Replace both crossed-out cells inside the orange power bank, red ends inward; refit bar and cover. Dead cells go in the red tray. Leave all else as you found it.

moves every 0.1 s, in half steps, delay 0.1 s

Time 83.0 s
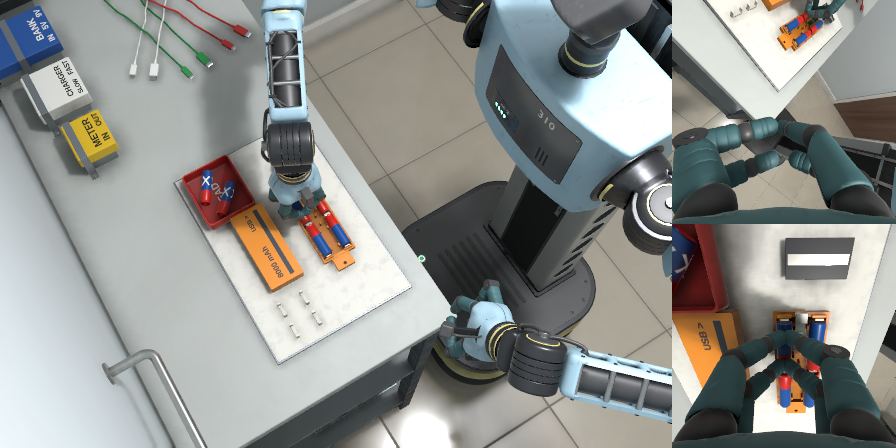C567 R483827395499600500586501552000t519496630i519507631m481506631r481495631e484753469 L548803339466576556522448583000t501499632i519487606m481488606r481512605e642759297

hold
hold
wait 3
Rr500508497 L494500502
hold
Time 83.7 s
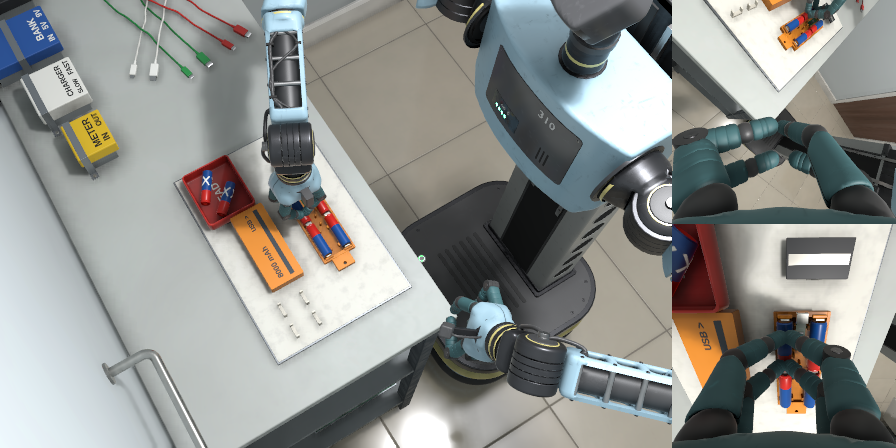C567 R483827395499600500586501552000t519496629i519507631m481507631r481495631e484754469 L548803339466575556522448583000t501499632i519487606m481488606r481512605e642759297

hold
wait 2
R501510504t500501500i500494497m500495498r500504498
R502494506t500485503i500510501m500510501r500488501
R500474513496500495500t500469502i500528500m500528501r500470501
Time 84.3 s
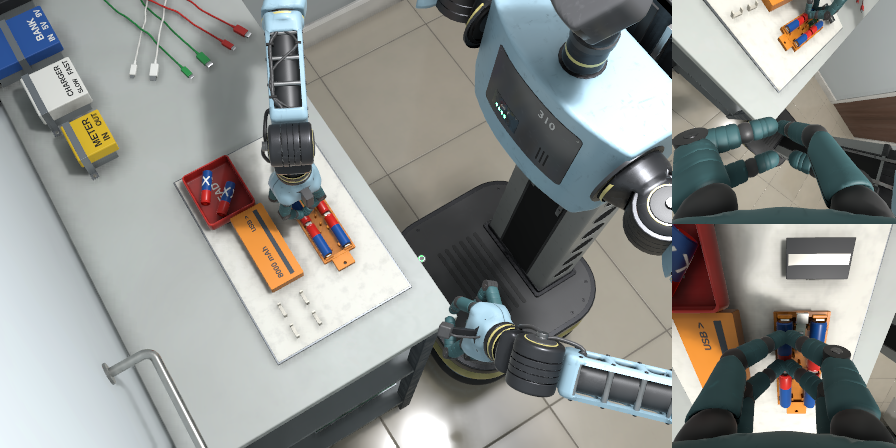C567 R483827395499600500586500552000t519495630i519508631m481507631r481494631e484754469 L548803339466576556522448583000t501499632i519487606m481488606r481512605e641759297

R498454526487500492500t500466500i500534500m500534500r500466500
R494450557473500484500t500477499r500474499
R489462584459502474500i500513499
R482480600452502470500
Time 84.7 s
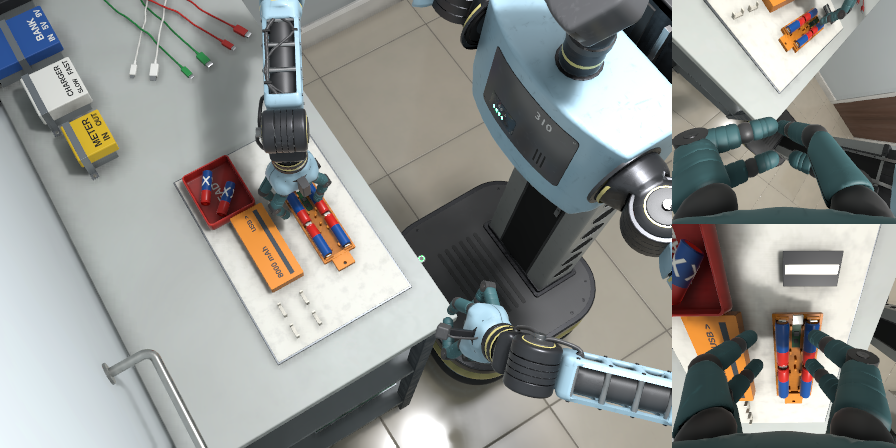C567 R482821400505600492586500552062t519460631i519538631m481538631r481462631e488754483 L547803338466575556522448583000t501499632i519487606m481488606r481512605e642759297

R481492598450502471500m500502500
R486502575461500478500
R492508549474500486500
R496508525 L502500499
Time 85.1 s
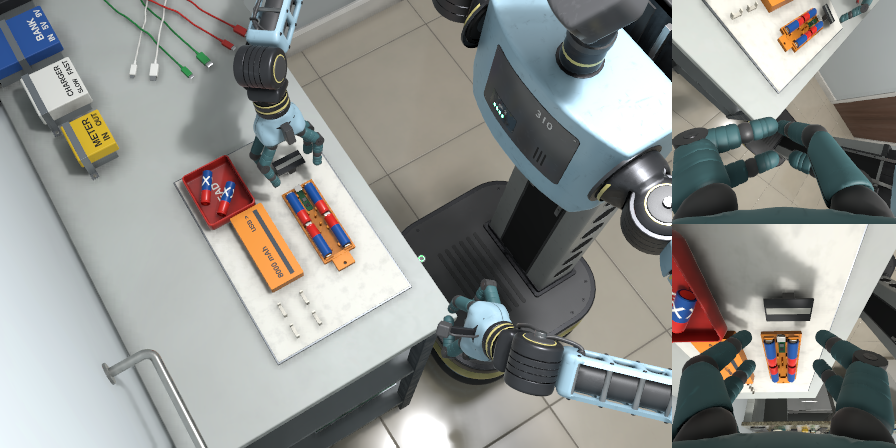C567 R480820414520592467586500551066t519459631i519541631m481542631r481459631e498758503 L547803339466576556522448583000t501499632i519487606m481488606r481512605e642759297

hold
hold
hold
hold
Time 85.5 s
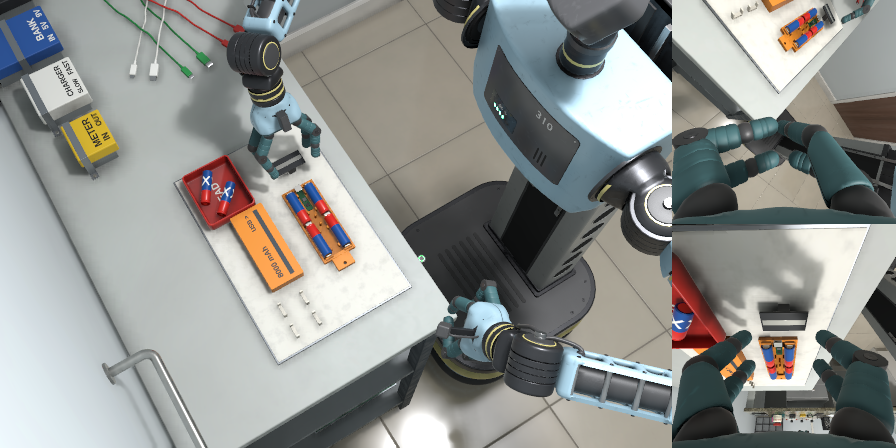C567 R479821416522591464586500551066t519459631i519541631m481542631r481458631e500759504 L547803339466576556522448583000t501499632i519487606m481488606r481512605e641759297

hold
hold
L504500501
L506500500
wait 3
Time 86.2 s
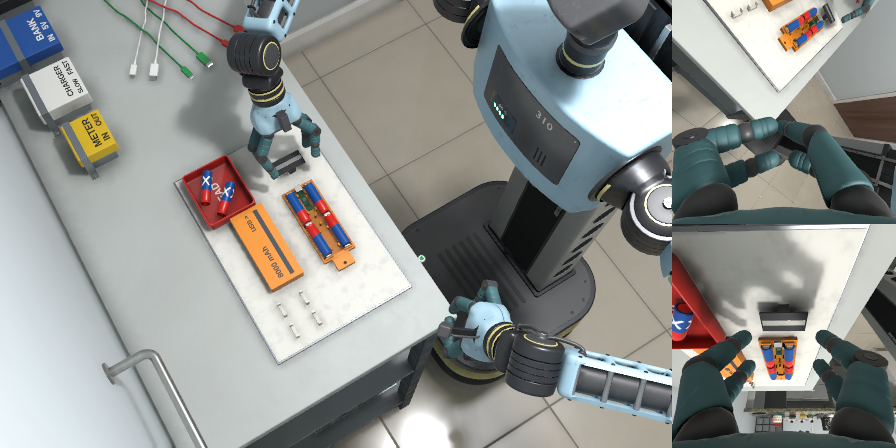C567 R479821416522591464586500551066t519459631i519541631m481542631r481458631e499759504 L548803339466576556522448583000t501499632i519487606m481488606r481512605e642759297

hold
R505520496t500501500m500499500r500501500
R506538492
R506544492
R505536496
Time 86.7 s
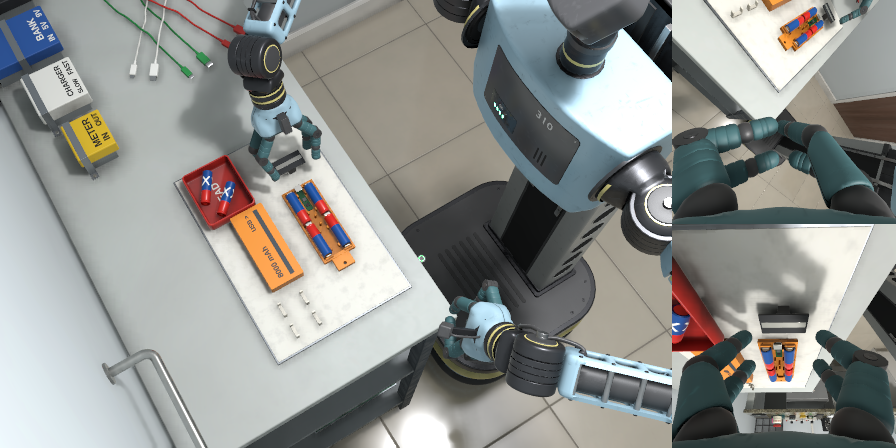C567 R480824415522591464586500551065t519459631i519541631m481541631r481459631e498760503 L548803339466576556522448583000t501499632i519487606m481488606r481512605e642759297

hold
hold
hold
hold
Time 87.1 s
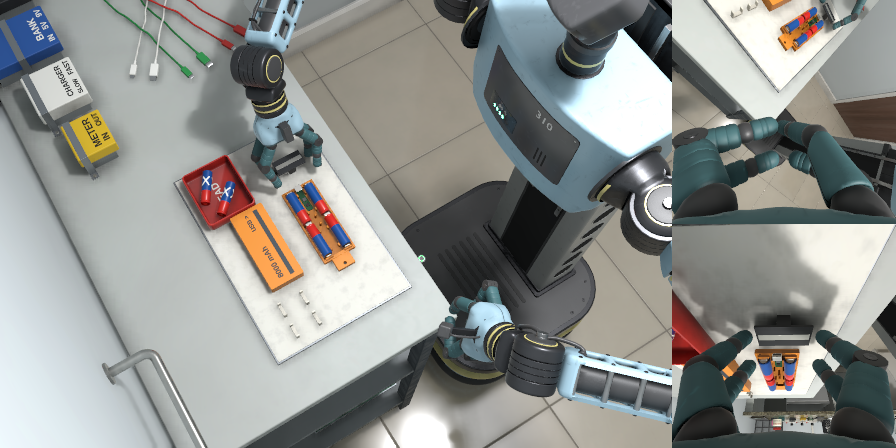C567 R480828415522591464586500551065t519460631i519541631m481541631r481459631e498760503 L548803339466576556522448583000t501499632i519487606m481488606r481512605e642759297

Rt500505500i500495500m500495500r500505500
hold
Rt500505500i500495500m500495500r500505500
Rt500505500i500495500m500495500r500505500
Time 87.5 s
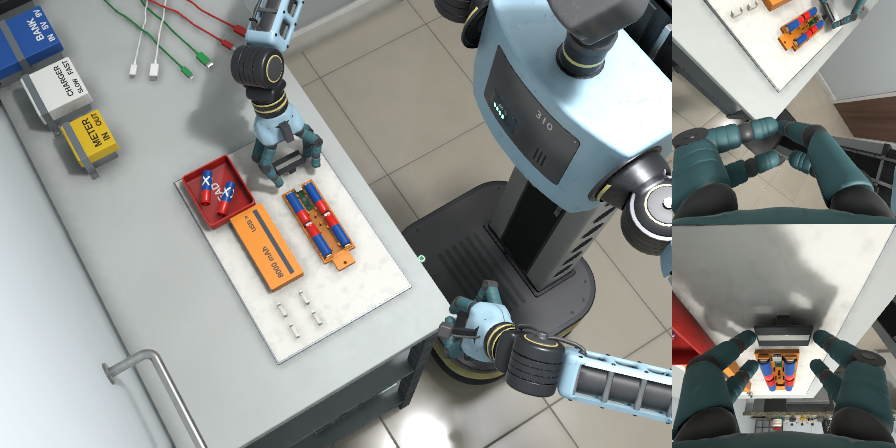C567 R480828415522591464586500551056t519464631i519537631m481537631r481463631e498760503 L548803339466576556522448583000t501499632i519487606m481488606r481512605e642759297

Ri500495500m500495500r500505500
Rt500502500
Rt500506499i500490499m500491499r500509499
Rt500510498i500484497m500486497r500514497
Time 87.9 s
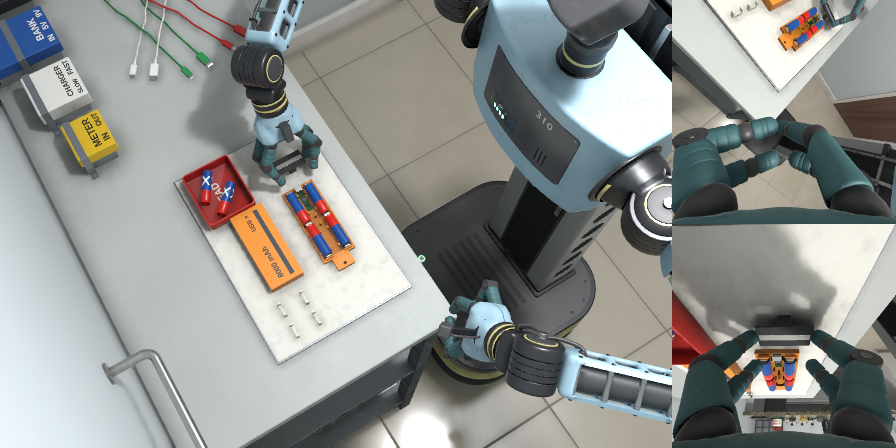C567 R480828415522591464586500551053t519466631i519535631m481531631r481469631e498760503 L548803339466576556522448583000t501499632i519487606m481488606r481512605e642759297

R502496499t500511498i500483497m500486497r500514497
R502476499t500514497i500480496m500488497r500512497
R504456494t500511499i500484498m500497500r500503500
R517444471t500508499i500487498m500504501r500496501e488480485 Le497502499
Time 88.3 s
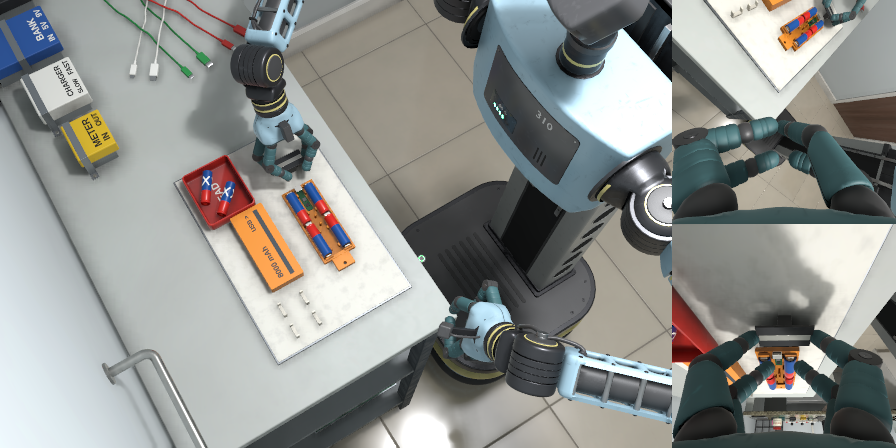C567 R480826414521591464586500551051t519468631i519534631m481518628r481483628e498760503 L548803339466576556522448583000t501499632i519487606m481488606r481512605e642759297

R532448440t500506499i500490498m500507502r500493502
R548466407t500505500i500491499m500508502r500492502
R557486389i500492499m500506501r500494501
R561502384t500504500i500493499m500505501r500495501
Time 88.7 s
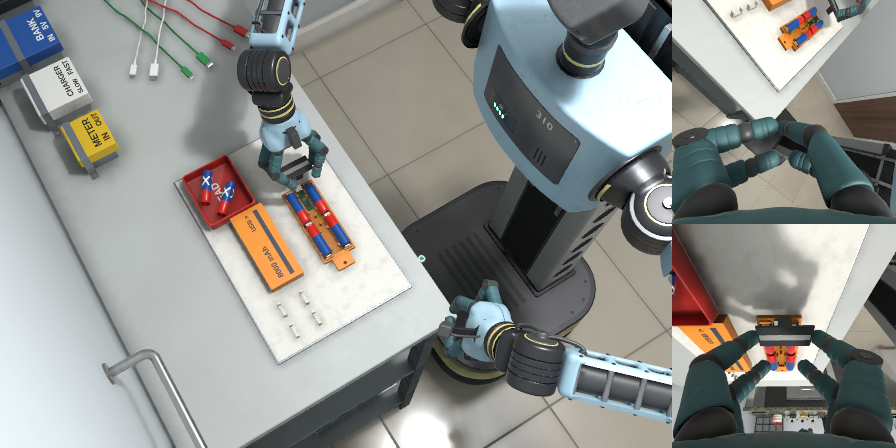C567 R486819402521591464586500551052t519467631i519535631m481525630r481475630e493757495 L548803339466576556522448583000t501499632i519487606m481488606r481512605e642759297

R558512391e456498403
R543520422t500504499i500494499m500503500r500497500e469500424
R527526455497500499500t500503499r500498500e482504455
Rt500504499i500493499m500501500r500500501
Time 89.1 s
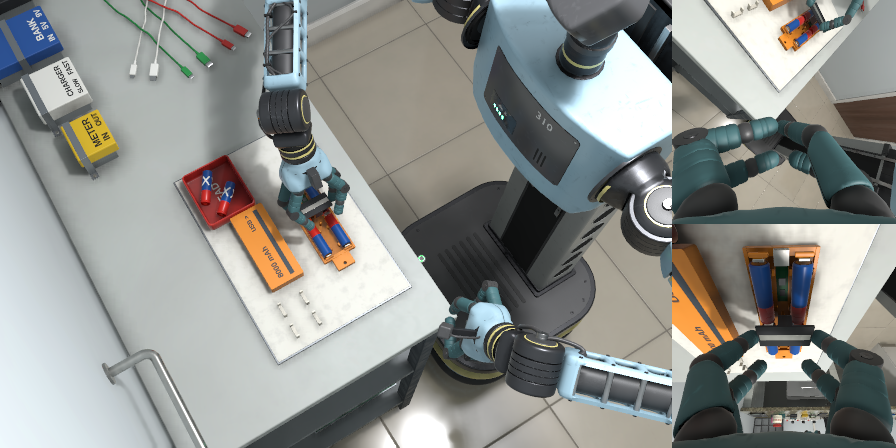C567 R493821388522591465586500551052t519467631i519535631m481528631r481472630e488756484 L548803338466576556522448583000t501499632i519487606m481488606r481512605e642759297

R505512496t500508499i500488498m500495499r500505499
Rt500512498i500482497m500489498r500511498
Rt500513498i500480496m500487497r500513497
Rt500510499i500483498m500494499r500506499
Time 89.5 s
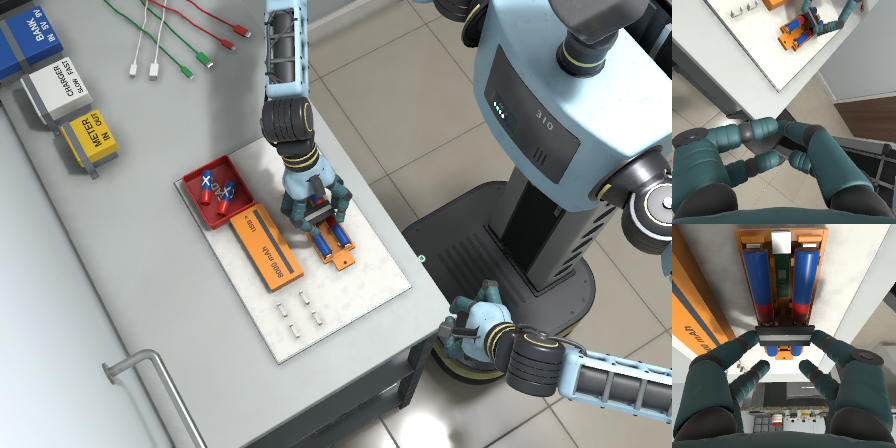C567 R494823387522591464586500551051t519468631i519535631m481520629r481480629e487757481 L548803339466576556522448583000t501499632i519487606m481488606r481512605e642758297

Rt500508499i500487499m500502501r500498501
R501504502501500502500t500505500i500490499m500507502r500492502
R500514500503500501500i500492499m500508502r500492502
R500520500503498503500t500504500i500493499m500507501r500493501
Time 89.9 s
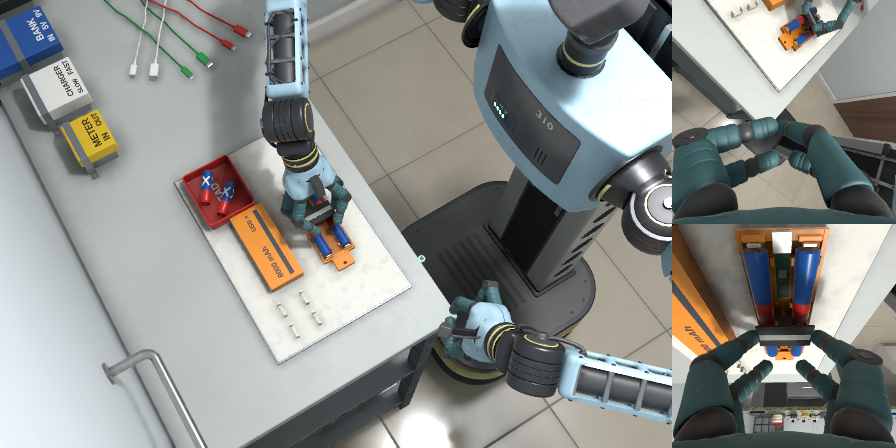C567 R494823387522591464586500551052t519467631i519535631m481522630r481478630e487757481 L548803339466576556522448583000t501499632i519487606m481488606r481512605e642758297

R498522501
Rt500504499i500494499m500504500r500497500
R501508502r500497500
Rt500503499
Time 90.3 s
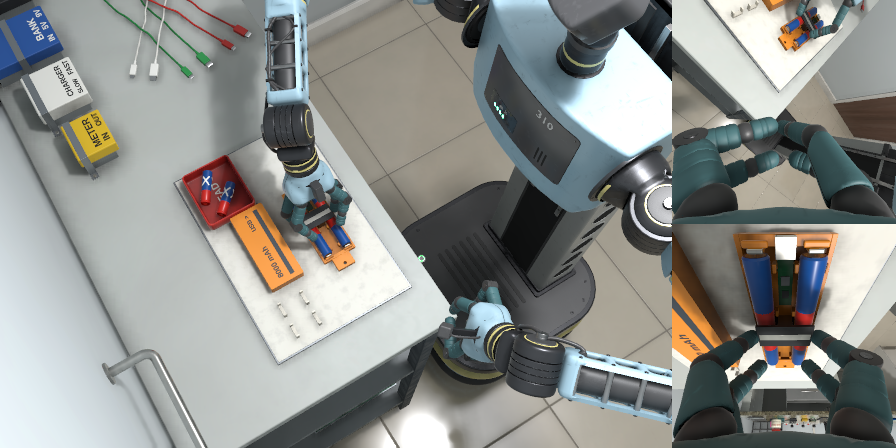C567 R493827386521591465585500552052t519467631i519535631m481529630r481472631e486758480 L548803339466576556522448583000t501499632i519487606m481488606r481512605e642758297

Rt500505499i500490499m500498500r500502500
Rt500509499i500485498m500492499r500508499
Rt500513498i500480496m500486497r500514497
Rt500510499i500484498m500491498r500509498 L498502505
Rt500503499i500495499m500502500r500498500 L478514522
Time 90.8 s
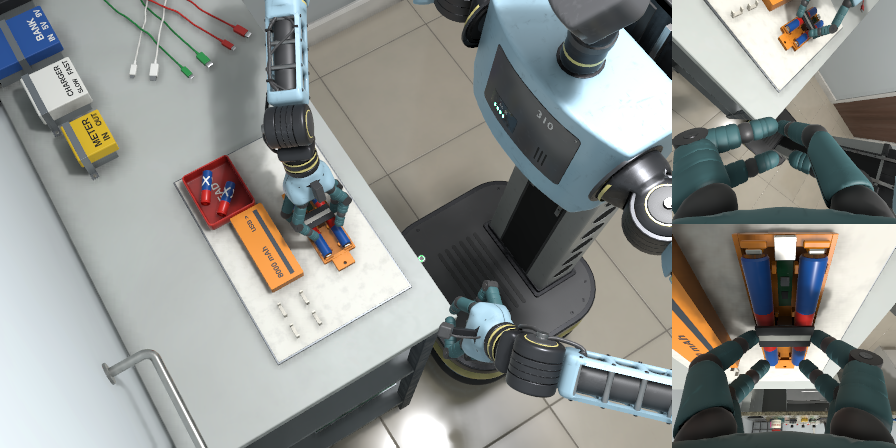C567 R494827386521591465585500552051t519468631i519534631m481520629r481480629e486758480 L548803339466576556522448583000t501499632i519487606m481488606r481512605e642758297

R501498502t500498500i500502500m500510502r500490502 L452528544
Rt500496500i500504500m500512502r500488502 L424544567
R498494501t500495500i500505500m500511501r500489501 L406554583e373536470
R493476498503502501500t500486500i500514500m500520501r500480501e497486492 L397560593e355534478
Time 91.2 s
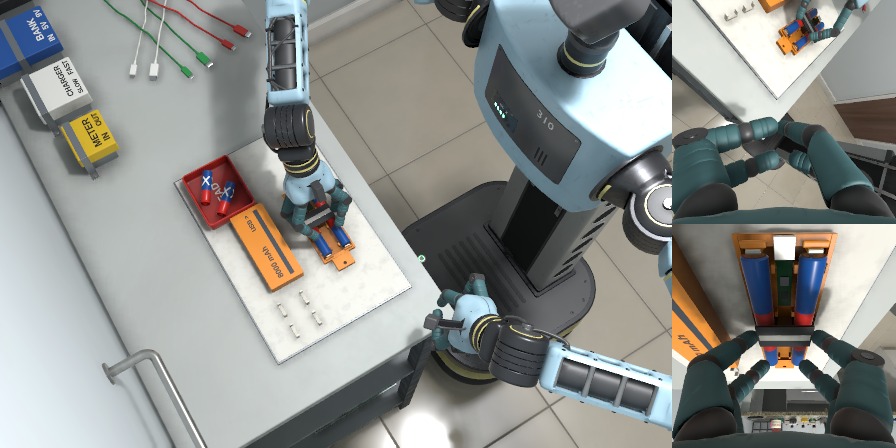C567 R494827386521591465585500552057t519464631i519537631m481528630r481472631e486758480 L540808345467576556522448583000t501499632i519487606m481488606r481512605e629763293

R480456492508502506500t500489500i500510500 L394562596
R450454479524500513500i500506500r500487500 L397560595
R417466463537500521500 L406558588
R396486451548500528500 L424546569
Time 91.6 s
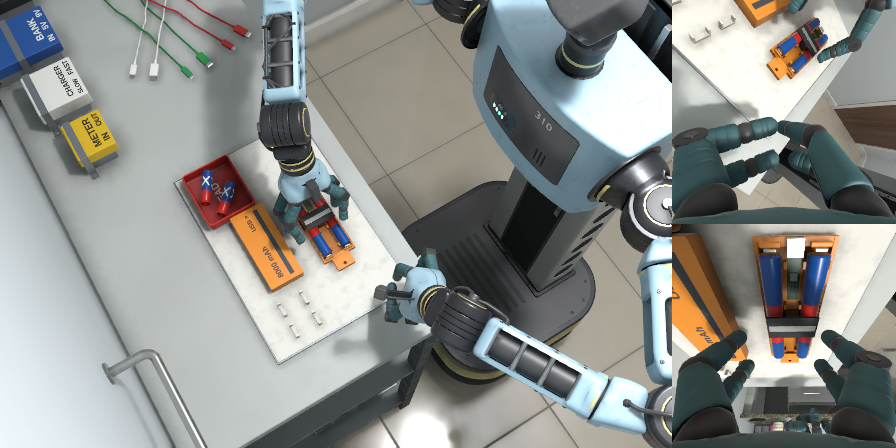C567 R489821385517594472586500552078t519453631i519547631m481545631r481455631e485754473 L523818360467576556522448583000t501499632i519487606m481488606r481512605e604768292

R391498449548502530500e495474351 L449532547
R414506460538502525500m500501500 L471516527
R445508475526502519500
R473508488
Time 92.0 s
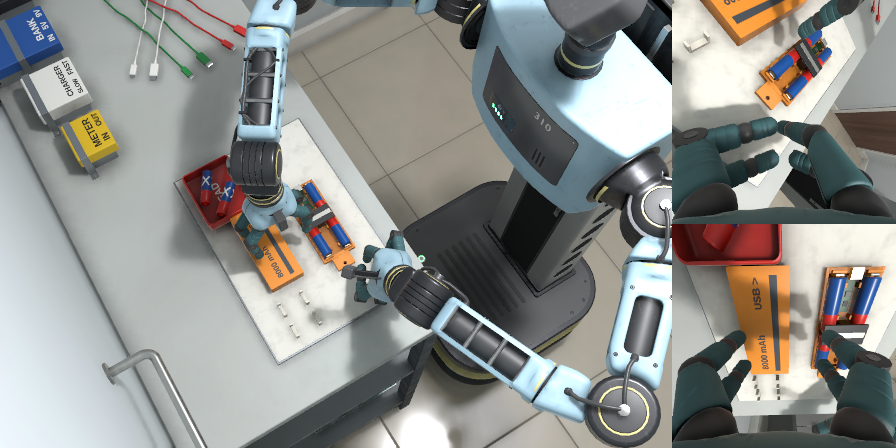C567 R472821378504600496586499551078t519453631i519547631m481546631r481453631e484751453 L514823368467576556522448583000t501499632i519487606m481488606r481512605e595771295

hold
hold
R501500502501500502500
hold
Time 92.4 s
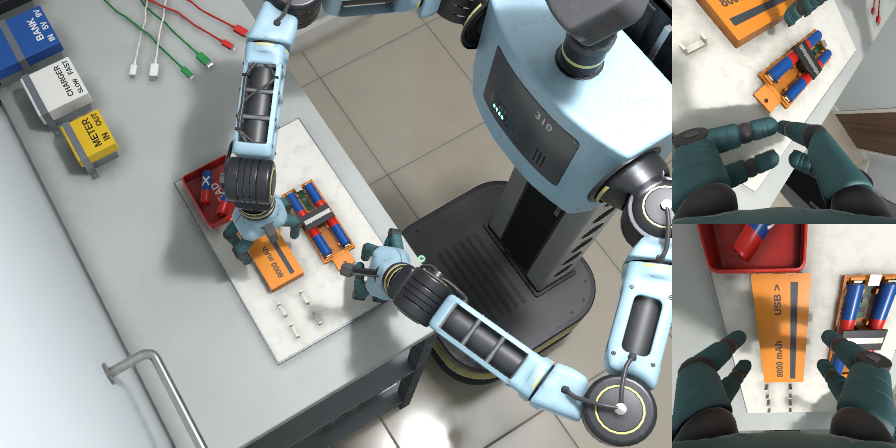C567 R469822377501600499586500551078t519453631i519547631m481547631r481453631e485751451 L514823368466576556522448583000t501499632i519487606m481488606r481512605e595771295

hold
R499524503501498502500t500503500i500496500m500496500r500504500
R497546503t500507500i500490500m500490500r500510500
R497556503t500503500i500496500m500496500r500504500
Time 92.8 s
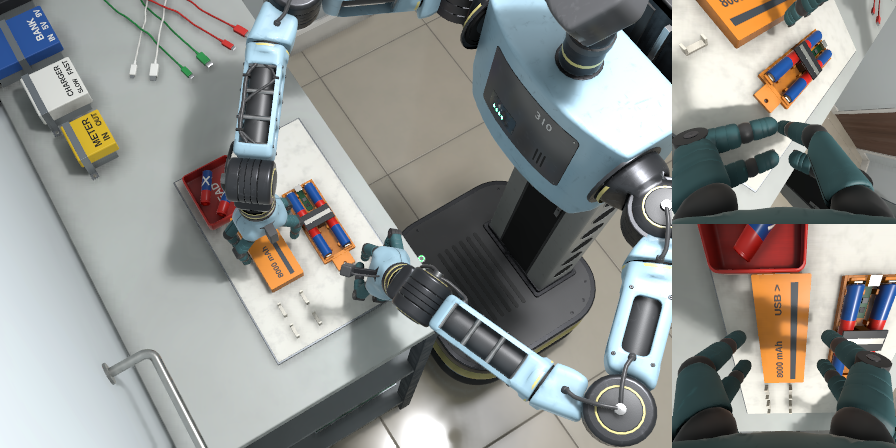C567 R469822377500600500586500551077t519453631i519547631m481546631r481454631e485751451 L514823368466576556522448583000t501499632i519487606m481488606r481512605e595771295

R499546503t500499500i500502500m500502500r500498500
R501528502i500504500
hold
hold
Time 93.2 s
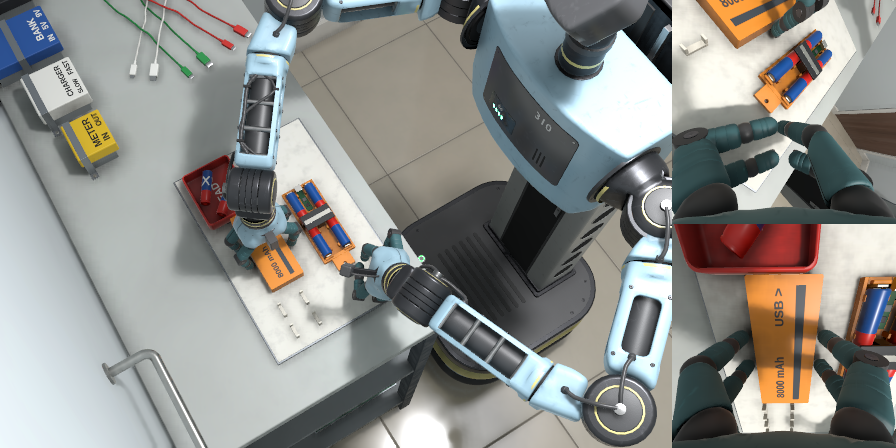C567 R469831377500600500586500552073t519455631i519544631m481544631r481456631e485755449 L514823368466576556522448583000t501499632i519487606m481488606r481512605e595771295

R503500501
hold
hold
Rt500512500i500489500m500489500r500512500
hold
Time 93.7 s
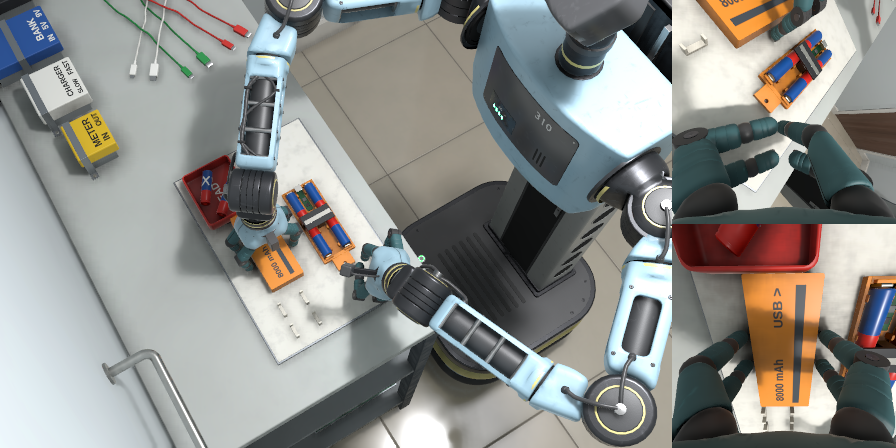C567 R469831377500600500586500552073t519455631i519544631m481544631r481456631e484755450 L514823368466576556522448583000t501499632i519487606m481488606r481512605e595771295

Rt500504500i500494500m500494500r500506500
Rt500517497i500471494m500471494r500528494
Rt500535489i500448478m500448478r500551478
Rt500545480i500438462m500438462r500562462
R503484503
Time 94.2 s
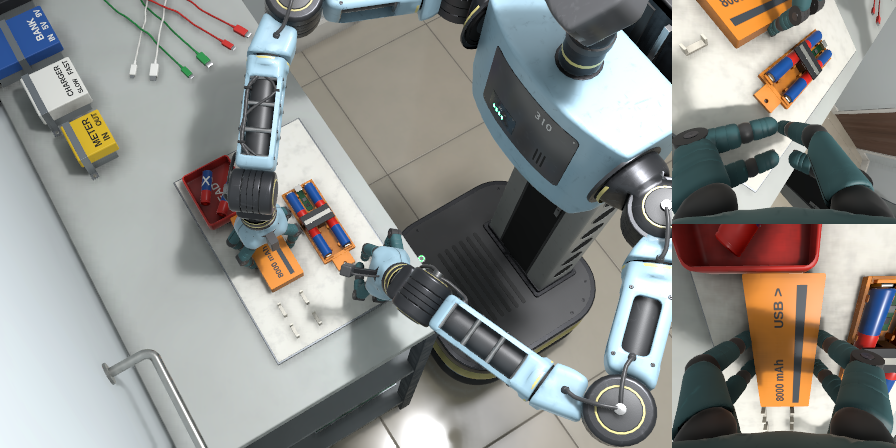C567 R469831377500600500586500552057t519464630i519537631m481537631r481464631e484755450 L514823368466576556522448583000t501499632i519487606m481488606r481512605e595771295

R506458504e501476502
R526442514t499541482i500439463m500439463r500559464
R560444534t499540483i500440464m500440464r500558465
R595462554t500540484i500441466m500441466r500557467
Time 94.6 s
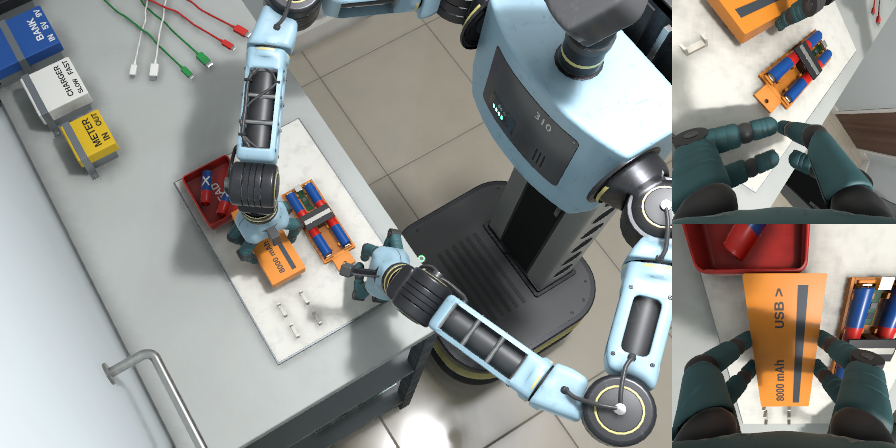C567 R471825378500600500586501551056t518465630i519537631m481537631r481464631e485752451 L514823368466576556522448583000t501499632i519487606m481488606r481512605e595771295

R618482567e500478566
R611500563e501484552
R582514548e501494534
R550518529e500504517
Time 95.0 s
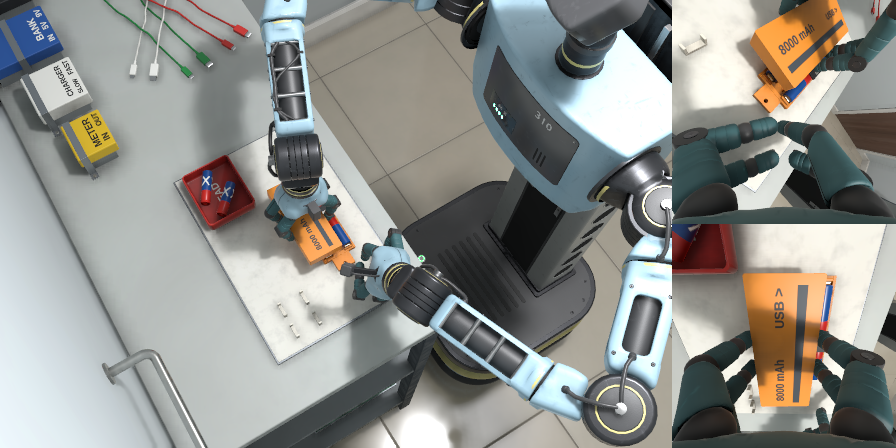C567 R488822388499600499586502552056t519465630i519537631m481537631r481464631e484748461 L514823368466576556522448583000t501499632i519487606m481488606r481512605e595771295

R524514513
hold
hold
hold
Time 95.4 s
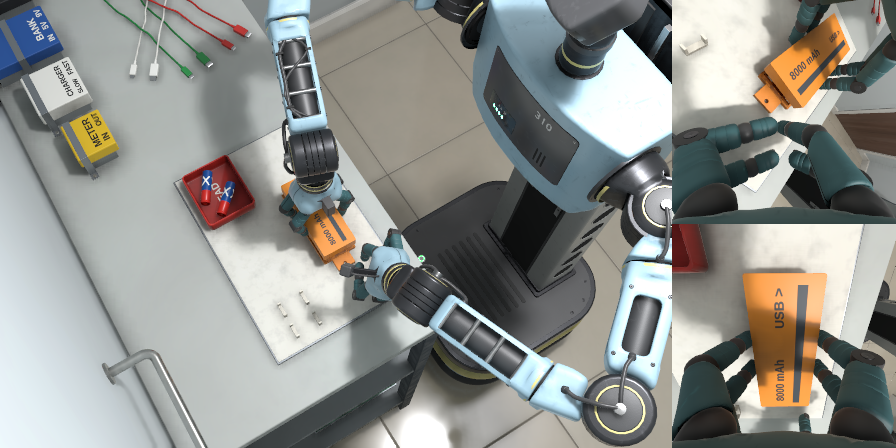C567 R492825390500600500586500552056t519465630i519537631m481537631r481464631e484748463 L514823368466576556522448583000t501499632i519487606m481488606r481512605e595771295

hold
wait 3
R501512502499500498500
R499524503499498496500
R499530503
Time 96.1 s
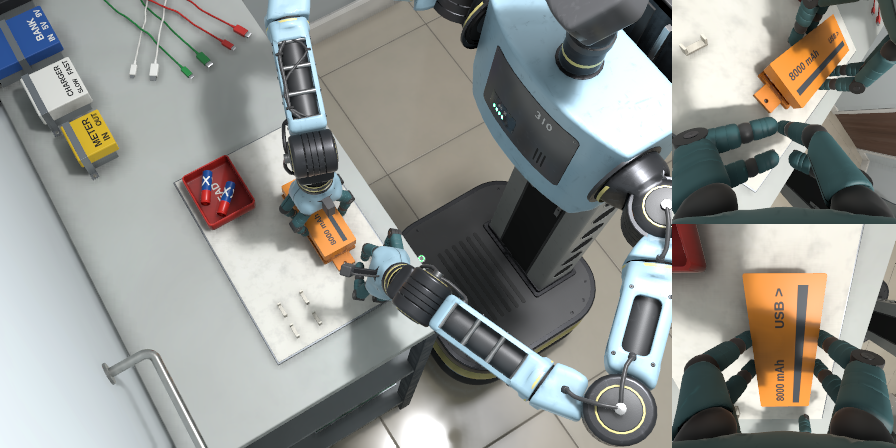C567 R492826390501600500586500552056t519465630i519537631m481537631r481464631e484749463 L514823368466576556522448583000t501499632i519487606m481488606r481512605e595771295

R501524502
R501516502
hold
hold
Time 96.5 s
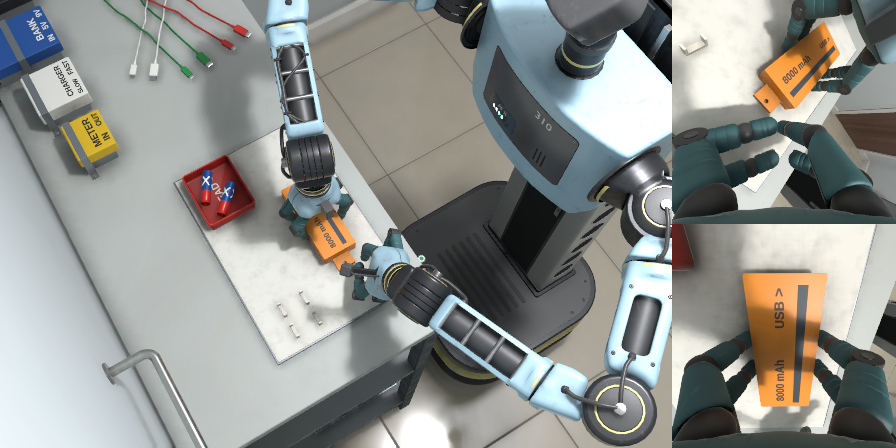C567 R492829390501600499585499552056t519465630i519537631m481537631r481464631e484751463 L514823368466576556522448583000t501499632i519487606m481488606r481512605e595771295

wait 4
R503502501
hold
hold
hold
R500500500500498500500
R500500500500496500500
hold
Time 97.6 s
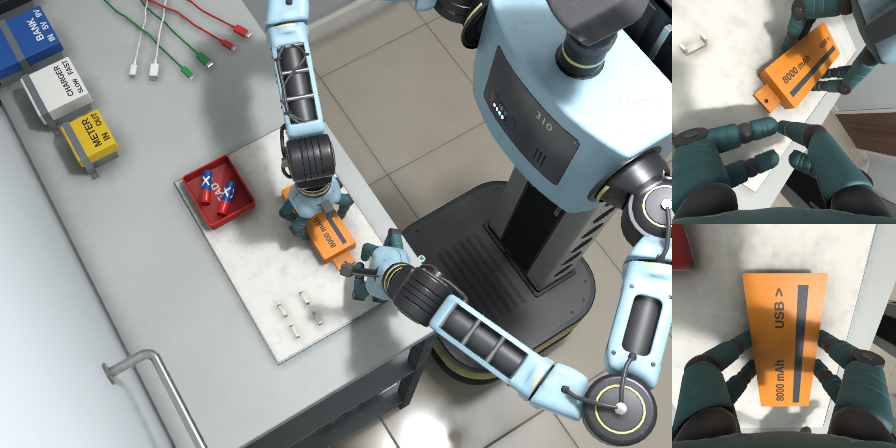C567 R491829390501600500585499553056t519465630i519537631m481537631r481464631e484751463 L514823368466576556522448583000t501499632i519487606m481488606r481512605e595771295

hold
R503502501500502500500
R503502501500504500500
R503500503500506500500
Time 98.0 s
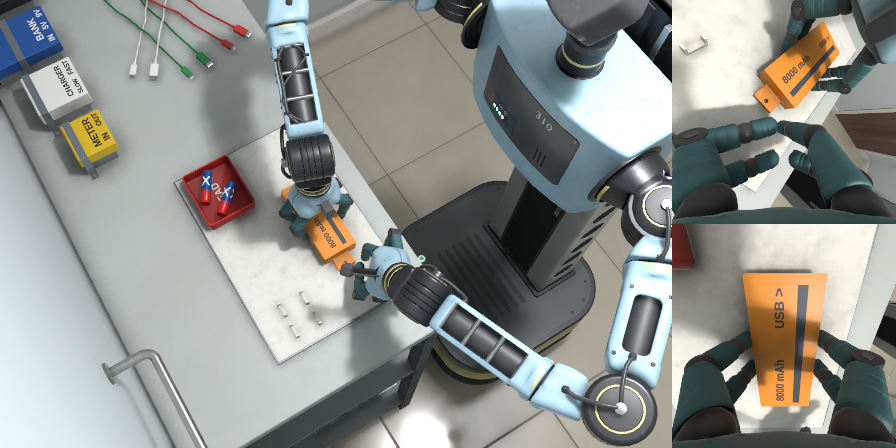C567 R492829390501600500585499553056t519465630i519537631m481537631r481464631e484751463 L514823368466576556522448583000t501499632i519487606m481488606r481512605e595771295

hold
R503500503500504500500
R503502501500500500500
R503502501500498500500
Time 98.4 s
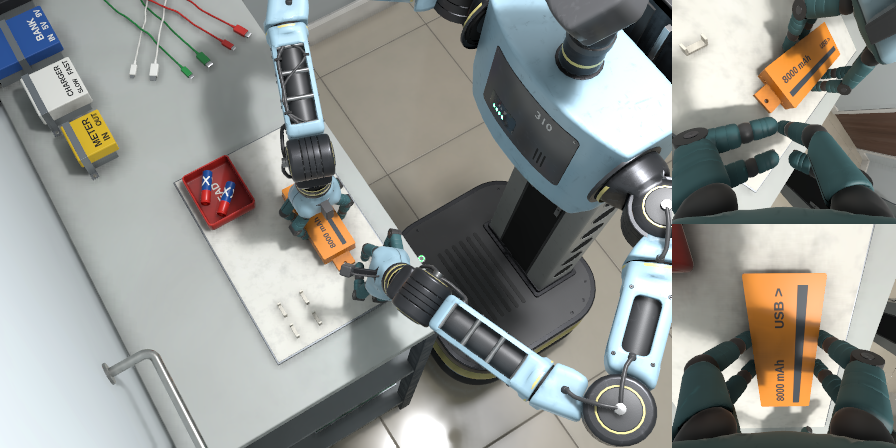C567 R492829390501600500586499551056t519465630i519537631m481537631r481464631e484751463 L514823368466576556522448583000t501499632i519487606m481488606r481512605e595771295

hold
R501502502500498500500
hold
hold
hold
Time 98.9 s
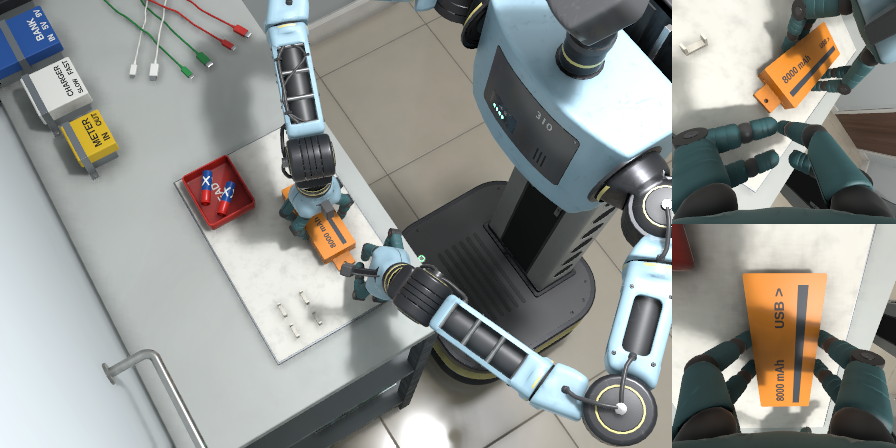C567 R492829390501600500585499552056t519465630i519537631m481537631r481464631e484751463 L514823368466576556522448583000t501499632i519487606m481488606r481512605e595771295

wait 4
R500502500500498500500
R500500500500496500500
hold
hold
R503502501500502500500t499539486
R503502501500504500500
